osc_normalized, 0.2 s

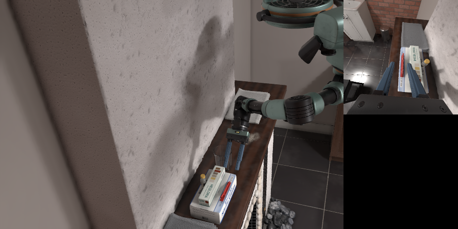R 505 -64 166, 53 49 -69, 68 -73 1, 35. Camera 990 859 1096, -24 -80 -54, -93 36 -12

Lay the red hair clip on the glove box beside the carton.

[-0.107, -0.054, 0.067, 0.006, 0.000, 0.005, -0.88]
